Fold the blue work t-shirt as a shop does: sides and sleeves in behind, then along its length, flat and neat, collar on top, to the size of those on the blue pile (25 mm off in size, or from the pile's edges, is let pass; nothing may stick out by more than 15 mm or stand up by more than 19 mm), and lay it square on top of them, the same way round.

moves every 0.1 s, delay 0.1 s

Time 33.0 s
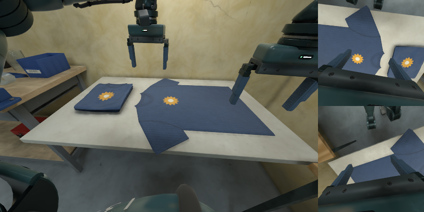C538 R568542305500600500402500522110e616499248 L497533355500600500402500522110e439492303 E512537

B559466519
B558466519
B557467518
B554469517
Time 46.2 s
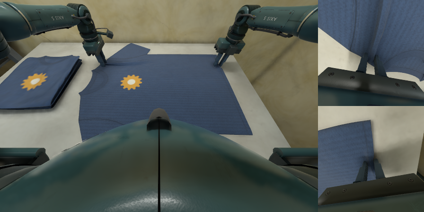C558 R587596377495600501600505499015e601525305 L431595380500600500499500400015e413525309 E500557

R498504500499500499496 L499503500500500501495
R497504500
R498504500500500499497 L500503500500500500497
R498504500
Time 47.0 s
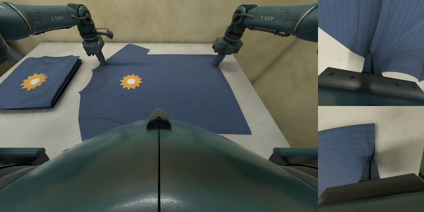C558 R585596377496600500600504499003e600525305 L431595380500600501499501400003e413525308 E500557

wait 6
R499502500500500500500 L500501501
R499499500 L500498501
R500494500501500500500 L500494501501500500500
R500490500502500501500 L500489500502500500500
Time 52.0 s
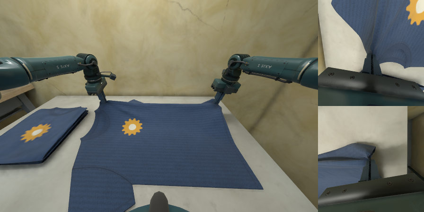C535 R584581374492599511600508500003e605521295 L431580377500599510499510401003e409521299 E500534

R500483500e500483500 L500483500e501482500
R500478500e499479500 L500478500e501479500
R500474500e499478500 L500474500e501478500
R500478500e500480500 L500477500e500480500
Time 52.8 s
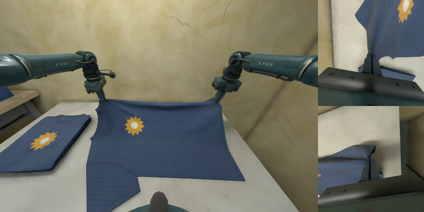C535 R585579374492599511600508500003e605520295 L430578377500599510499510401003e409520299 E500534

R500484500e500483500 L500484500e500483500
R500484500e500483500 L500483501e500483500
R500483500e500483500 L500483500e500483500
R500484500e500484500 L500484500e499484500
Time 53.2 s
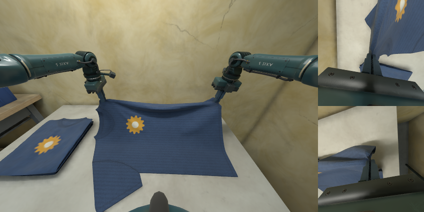C535 R584579374492599511600508500003e605520295 L431578377500599510499510401003e409520299 E500534

R500486500e501484501 L500487500e499484500
R500493500e501489501 L500493500e499488501
Re501496500
hold
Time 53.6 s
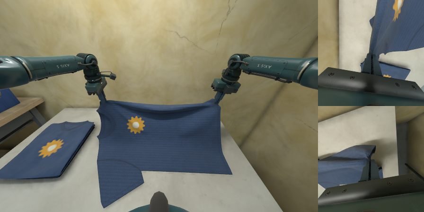C535 R584582374492599511600509500003e605522295 L431581377500599510499510401003e409521299 E500534

hold
hold
hold
hold
hold
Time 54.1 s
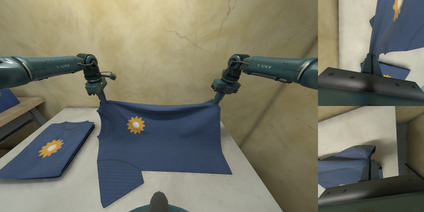C535 R584581374492599511600508500003e605521295 L431580377500599510499510401003e409521299 E500534

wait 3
R500496500 L500497500501500500500
R500493500501500501500 L500493500502500500500
R500489500503500501500 L499489500503500500500
R501487500503500500500 L499486501503500500500
R501483501504499500500 L500483501504500500500
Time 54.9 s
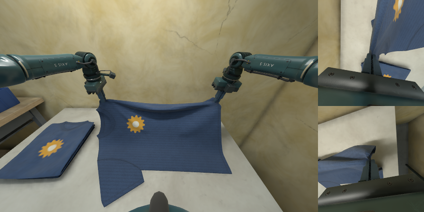C535 R584578374491599514600509500003e606520294 L430577377500599513499513401003e408519297 E500534

R500480502505499501500 L500480502505500500500
R500476502506500501500 L500475502506500500500
R500473502506500501500 L500473502507500500500
R500472503506500501500 L500472503507500500500
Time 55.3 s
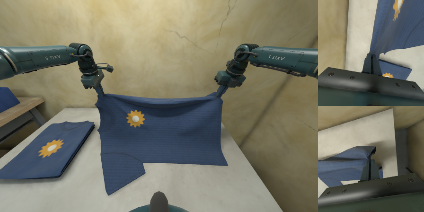C535 R585568375490597521599510501003e608516290 L431567378500598521499521402003e406515294 E500534

R500472504507500501500 L500472503507500500500
R500472504507500501500 L500473503507500501500
R500472504507499501500 L500472504508500500500
R500472504508499501500e501489492 L499472504508500500500
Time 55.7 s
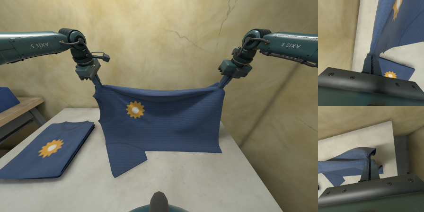C535 R584556377488594531599511503003e609513287 L431555379500595532499532405003e404511291 E500534

R501472504508500501500 L499472504507500500500e500489493
R500472504507500501500 L500472504508500500500e500488493
R500472505508499501500 L501472505508500500500
R500472506508499501500 L500473505508500500500
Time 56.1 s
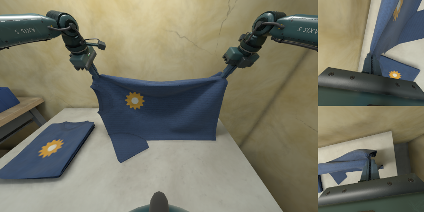C535 R585543379487590542599512505003e610508284 L431543381500590543499543410003e404506288 E500534

R500472506508500501500 L500471505508500500500
R500472506508500501500 L499472505508500500500
R500471506508499501500 L500472506509500500500
R500472507508499501500 L500472507509500500500
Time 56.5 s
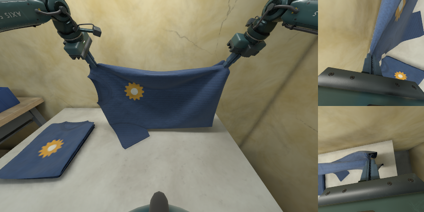C535 R585531382485584553599513507003e609506283 L431530383501585553499553415003e404503286 E500534

R500472508509499501500 L499471508509500501500
R500472508509499501500 L500472508509500501500
R500472508509499501500 L500472508509500500500
R500472509509499501500 L500472509509500500500
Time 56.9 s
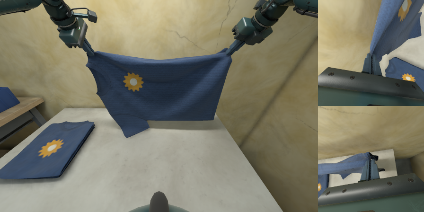C535 R585518385483576563599513510003e608504282 L431518386500577564499564423003e406501285 E500534

R500472510509499501500 L500472510509500500500
R500473510509499501500 L500472510509500500500
R500474510509500501500 L499473510509500500500
R500475509508500501500 L500476509508500500500e508493500
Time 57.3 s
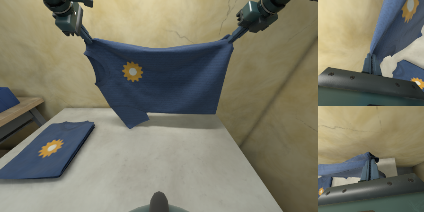C535 R585506389481567572598513513003e606502283 L431505391501568574499574432003e408499285 E500534

R500478508507499501500 L500479508507500500500
R501482507506499501500 L500482507507500500500
R500486506505499501500 L500485506506500500500
R499489505504499500500 L499489505504499500500
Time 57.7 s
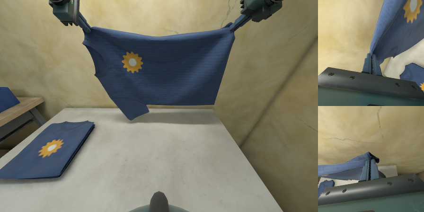C535 R585497393480559578598513516003e603501285 L431496394501560580499580440003e411497285 E500534

R500493504503500500500 L499492503503499500500
R501496502
hold
L500499500
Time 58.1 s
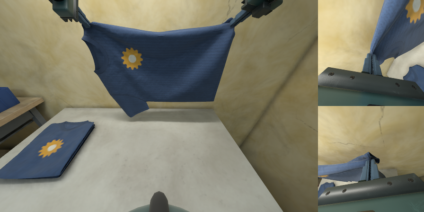C535 R585494394480556580598512516003e602501286 L431494395500557582500582443003e412497286 E500534

hold
hold
hold
hold
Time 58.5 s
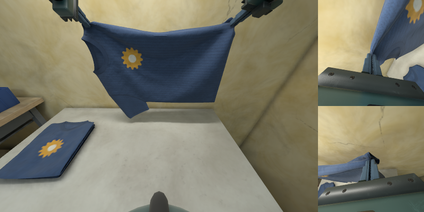C535 R585494394480556580598512516003e602501286 L431493395500557582500582443003e412497286 E500534

L500500500
hold
hold
hold
hold
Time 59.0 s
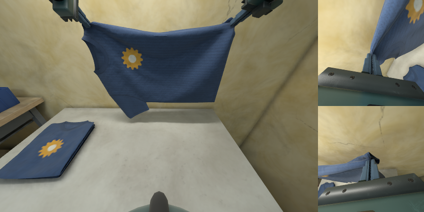C535 R585494394480556580598512516003e602501286 L431494395500557582500582443003e412497286 E500534

hold
hold
R500502499 L500502500500500500500
R500506499499500500500 L500505499
R500509499 L500509499499500500500
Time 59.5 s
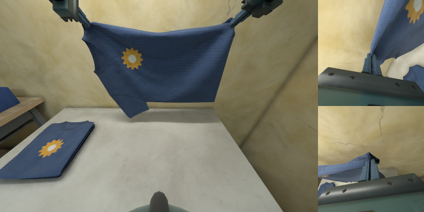C535 R585496394480557580598512516003e602501285 L431495395500557582500582443003e411497286 E500534

R500512498498500500500 L499511498
R501514495498500500500 L499514496498500500500
R500516492497500500500e511501492 L500515493497500500500
R500516487497499500500 L500516487496500500500
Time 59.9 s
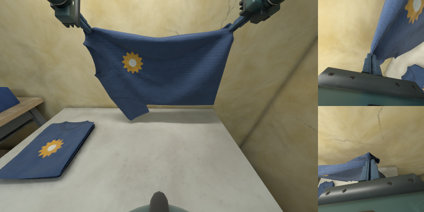C535 R585501393480559578598513516003e607503283 L431500394501560580500580440003e408498284 E500534

R500515483496499500500 L500515482496500500500
R501513479495500500500 L500514479496500500500
R500512478495500500500 L500512479496500500500
R500513479496500500500 L500512479496500500500
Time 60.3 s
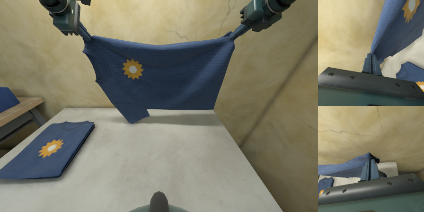C535 R585508384480564574598514515003e613504277 L431507385500565576499576435003e401499279 E500534

R501514480496500500500 L500514480496500500500
R501515480496500500500 L500515480496500500500
R500515480496500500500 L500515481496500500500
R500516480495499500500 L500515481496500500500
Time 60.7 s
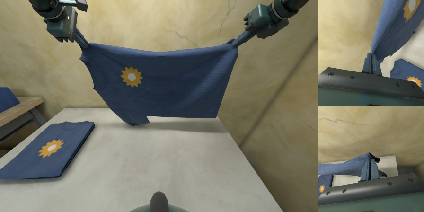C535 R585514376480567571598514514003e619506271 L431513377500569572499572431003e396501274 E500534

R500516481495499500500 L500516481496500500500e491502489
R500515482496500501500 L500516481496500500500
R500516481496500501500 L500515481496500500500
R500517481496500500500e509505488 L500516481495500500500
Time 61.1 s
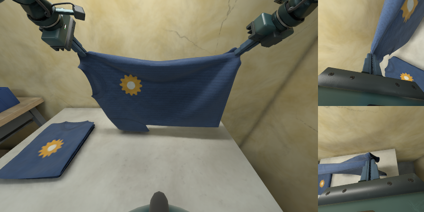C535 R585521368479572566598516514003e624510266 L430520369500573568499568427003e391502269 E500534

R500517481496500500500e508504488 L500516482495500500500
R500516481496499500500 L500517482496500500500
R501516482496499500500 L500517482496500500500
R500517482496499500500 L500517482496500500500
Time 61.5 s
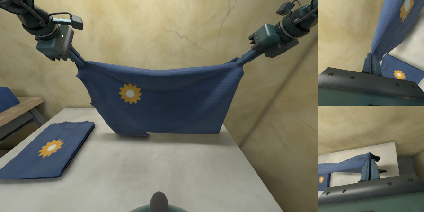C535 R585529358479576561598517513003e628513261 L430529359500578563499563422003e387505266 E500534

R500517482496500501500 L500517482496500500500
R501517482496500501500 L500516482496500500500
R501517482496499500500 L500517482496500500500
R500517483496499500500 L500518483496500500500
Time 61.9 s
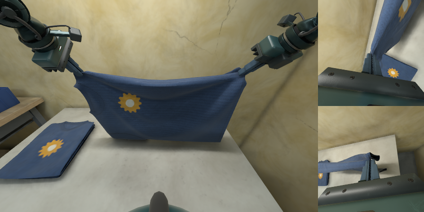C535 R585537350478579557597518513003e631518257 L430536351500581559499559419003e383509262 E500534

R500517483496500501500 L500518483496500500500
R500518483496500501500 L500517483496500500500e492513496
R500518484497499500500 L500517484496500500500e492513496
R500516486497499500500 L500517486497500500500e494509495
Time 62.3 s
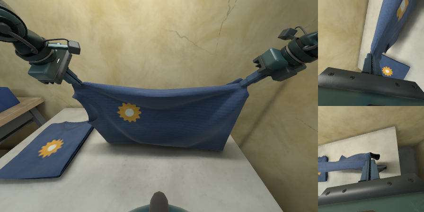C535 R584545343477582552597520512003e634523253 L430544344500584554499554416003e380514260 E500534

R500514487497500501500 L500515487497500500500
R500512489498500501500 L500511489
R500509492498500500500 L500509492498500500500
R500507494 L500507494
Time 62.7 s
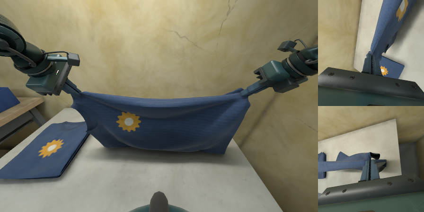C535 R584550338476583550597521512003e636527250 L430549339500586552499552414003e378517258 E500534

R500505496499500500500 L500506496
R501503497 L500503498499500500500
hold
hold
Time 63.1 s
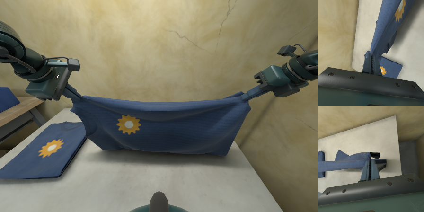C535 R584552337476584549597521511003e636528250 L430551338500586550499550414003e378518258 E500534

hold
hold
hold
hold
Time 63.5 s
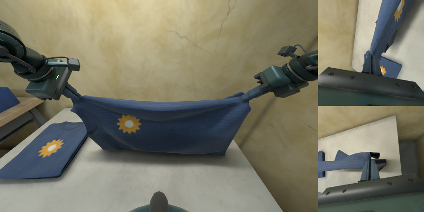C535 R585552337476584549597521511003e636528250 L430551338500586550499550414003e378518258 E500534

hold
hold
hold
hold
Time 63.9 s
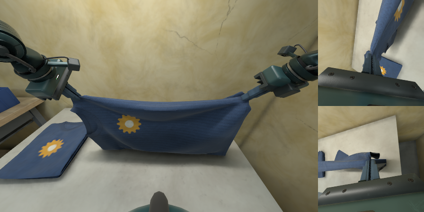C535 R584552337476584549597521511003e636528250 L430551338500586550499550414003e378518258 E500534

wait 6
R500500501 B499500500
R500500503 L500500502 B498500500
R500500503 L500500503 B496500500
R500500504 L500500505 B495500500
R500499505 L500499505 B494500500
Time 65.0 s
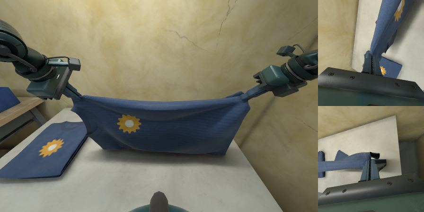C535 R585552338476584549597521511003e636527250 L430551339500586550499550414003e378517258 E500534

R500499507 L500499506 B494500500
R500500508 L499500508 B493500500
R500500509 L499500509 B491500500
R500499510 L500500509 B490500500
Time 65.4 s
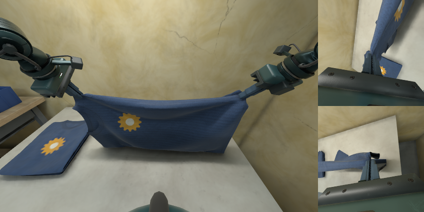C535 R585552341476584549597521511003e635525252 L430551342500586550499550414003e379516260 E500534

R500499510 L500499510 B489500500
R500500512e496491506 L500500512 B488500500
R500500512 L500500512 B487500500
R500499513 L500500513 B487500500
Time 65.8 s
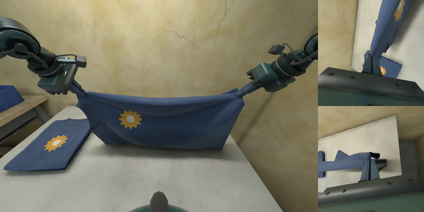C535 R585552347476584549597521511003e633522256 L430551348500586550499550414003e381515264 E500534

R500500514 L500500514 B486500500
R500500514 L500500515 B486500500
R500500514 L499499514e507494508 B485500500
R500499516 L499500515e508493508 B484500500
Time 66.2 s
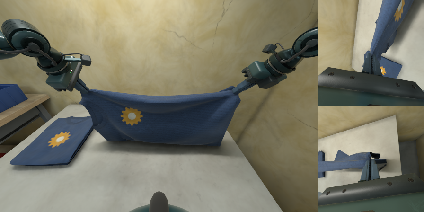C535 R585552352476584549597521511003e631519260 L430551354500586550499550414003e384513267 E500534

R500499516 L500499516500500500500 B484500500
R500499516 L500500516 B484500500
R500500516500500501500 L500500516 B484500500
R500500516 L500500516 B483500500
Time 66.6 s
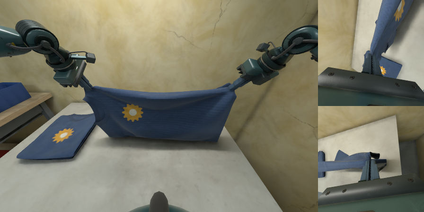C535 R585552360476584548597521511003e628517265 L430551361500587550499550413003e387511271 E500534

R499499516 L500500516 B483500500
R500499516 L499500516 B483500500
R500500517 L499500516 B484500500
R500500517e490494512 L500500516 B484500500
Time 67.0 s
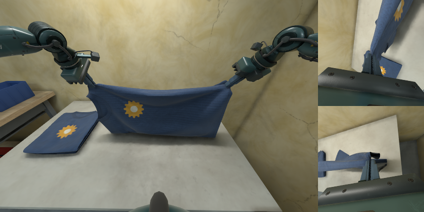C535 R585552367476584548597521511003e624516271 L430551368500587550499550413003e391511276 E500534

R500500516 L500499515 B484500500
R500499515 L500499515 B485500500
R500500514 L500500515 B485500500
R500500514 L500501515 B485500500
